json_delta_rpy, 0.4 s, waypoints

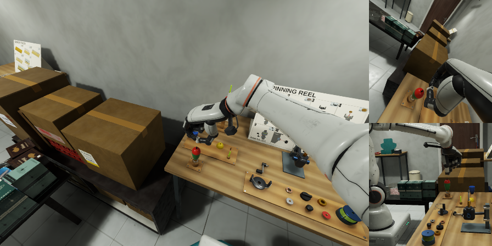R 421 299 151, 2 4 -100, 14 99 4, 0, tips 24 51 154, 26 80 157, 9 64 89, -14 61 80, -31 59 73. Camera 18 190 607, 70 29 -66, 39 -92 0

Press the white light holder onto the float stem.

{"arm": {"position": {"x": -11.8, "y": -2.8, "z": -6.0}, "rotation": {"roll": -0.2, "pitch": 0.6, "yaw": 4.3}, "grip": 0.01, "thumb": {"thumb_x": 1.3, "thumb_y": 8.4, "thumb_z": -3.4}, "index": {"index_x": 1.2, "index_y": -6.9, "index_z": -3.9}, "middle": {"middle_x": 0.0, "middle_y": -0.5, "middle_z": 0.6}, "ring": {"ring_x": -0.4, "ring_y": 0.0, "ring_z": 0.0}, "little": {"little_x": 0.7, "little_y": -0.4, "little_z": 0.2}}}
